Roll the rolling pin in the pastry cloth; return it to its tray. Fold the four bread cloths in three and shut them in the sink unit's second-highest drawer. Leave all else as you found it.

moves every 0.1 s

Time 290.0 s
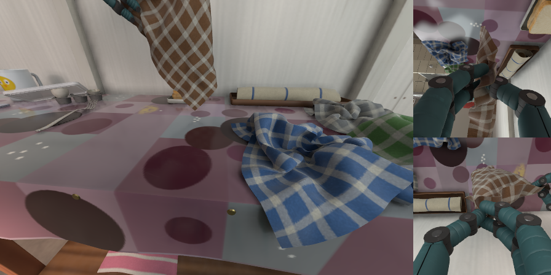C528 R494443333502599517400500508000t500496646i512505647m488503647e553415288 L460475341567574493510500599000t500506645i512500646m488500647e381451285 E506529

R507511501497501500500 L491489498502500515500
R506512500497501501500 L492489498502500515500
R506512500496500501500e508504503 L493488498501500516500
R506512500496500500500 L495488498501500516500
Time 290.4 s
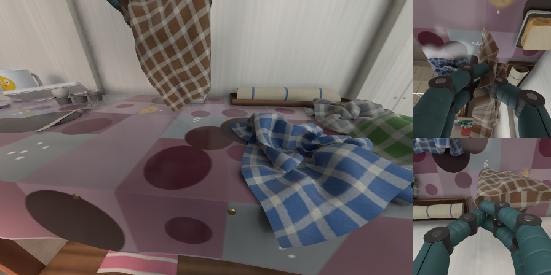C528 R497449333501599511400500509000t500496646i512505647m488503647e556418290 L456471340548588495510500599000t500506645i512500646m488500647e385446288 E506529

R505511500497501500500 L495488497502500516500
R504512500497501500500 L495489497502501516500
R505512500496501501500 L495487497502501516500
R505512500496500501500 L496487497502500516500
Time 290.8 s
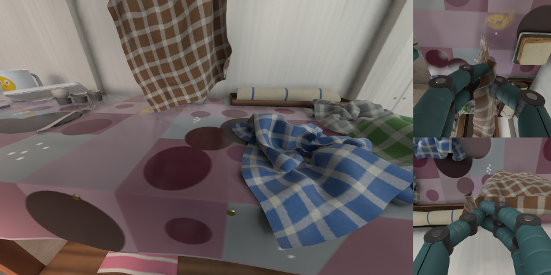C528 R499454333501600506400500510000t500496646i512505646m488504647e559420291 L453466339526597497511500599000t500506644i512500646m488499647e391440292 E506529

R505512499497500500500 L496489497502500515500
R504511499497501500500 L496490498501500514500e513483503
R503509500497501500500 L496491498501500512500e512481501
R503506500 L497493498501500509500e508485499
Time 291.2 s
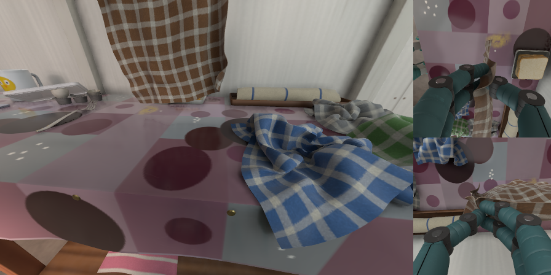C528 R501459332500600502401500510000t500496646i512505646m488504647e560423293 L451461338505600499510500599000t500506644i512500646m488499647e396433294 E506529

R502504500499500500500 L498497499500500506500e505491499
hold
hold
hold
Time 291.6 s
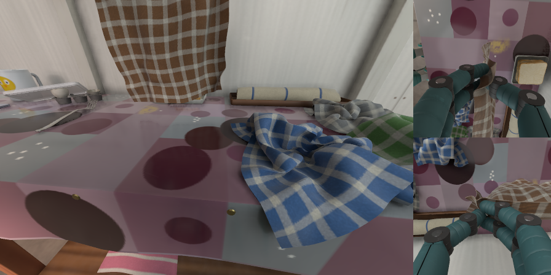C529 R501459332500600501400500510000t500496646i512505646m488504647e561424293 L450460337500600499510501599000t500506644i512500646m488499647e398430294 E506529

hold
hold
hold
hold
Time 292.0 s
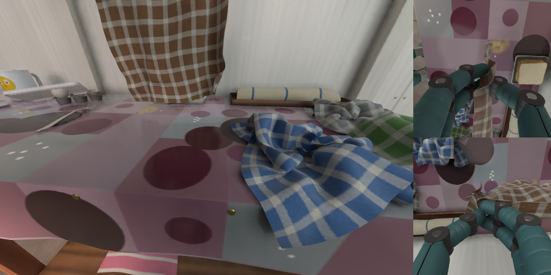C528 R501459332500600501400500510000t500496646i512505646m488504647e561424293 L450460337500600499510501599000t500506644i512500646m488499647e398430294 E506529

L499500500
hold
hold
hold
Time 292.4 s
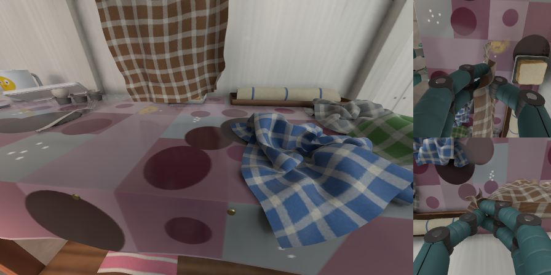C528 R501459332500600501400500510000t500496646i512505646m488504647e561424293 L450460337500600499510501599000t500506644i512500646m488499647e398430294 E506529

hold
hold
hold
hold
